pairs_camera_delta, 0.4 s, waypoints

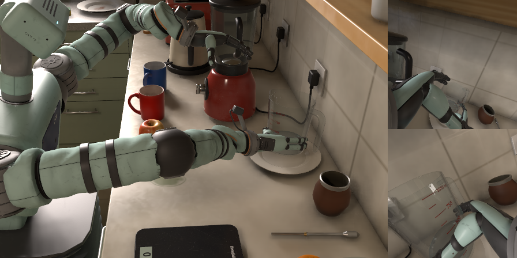R 247 17 1131, 54 -18 82, 83 28 -48, 81, tips 12 -20 99, 17 90 103, 3 89 105. L 94 -166 1030, 52 79 -33, -80 31 -51, 81, tips 12 19 99, 18 -97 99, 3 -97 101. Camera 684, 0 -85 -52

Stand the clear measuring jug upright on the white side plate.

R: position x=-3 y=+10 z=+7 rotation rx=+0.0 ry=-0.1 rz=+0.2 thumb thumb_x=-1 thumb_y=+12 thumb_z=+3 index index_x=+0 index_y=-17 index_z=+3 middle middle_x=+1 middle_y=-11 middle_z=+1 | L: position x=+0 y=+0 z=+0 grip=-1 thumb thumb_x=+0 thumb_y=+0 thumb_z=+0 index index_x=+0 index_y=+0 index_z=+0 middle middle_x=+0 middle_y=+0 middle_z=+0
